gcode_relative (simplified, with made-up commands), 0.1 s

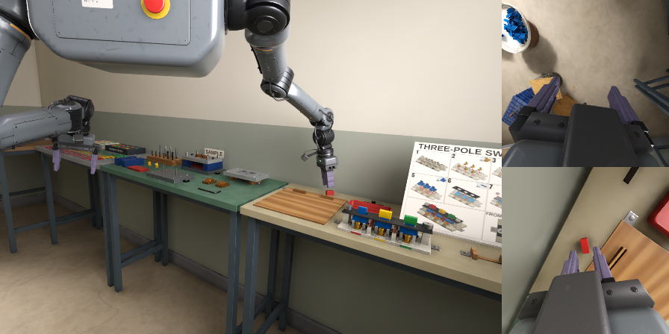R 510 -591 47, 2 -22 -98, -99 -12 0, 30. L 314 358 116, 10 20 -97, 38 -91 -15, 94. Base. Camera -573 -210 334, 98 -4 -21, -3 -100 5

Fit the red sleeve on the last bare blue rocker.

T1 G91 G1 X0.8 Y-1.4 Z-6.3
